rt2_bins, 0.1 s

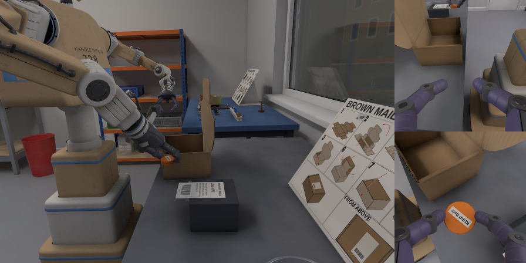R 365 -259 117, 35 59 -73, 86 -51 0, 37, tips 0 -28 146, 0 26 146. L 297 255 166, 8 -86 -50, -100 -9 0, 34, tips 0 25 146, 0 -25 147. Base. Camera 465 -898 364, -2 97 -26, 100 1 -3

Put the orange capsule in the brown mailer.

0 133 145 128 127 127 138 209 128 123 130 128 134 131 128 128 128 128 128 128 187 128 128 128 128 128 128 128 128 128
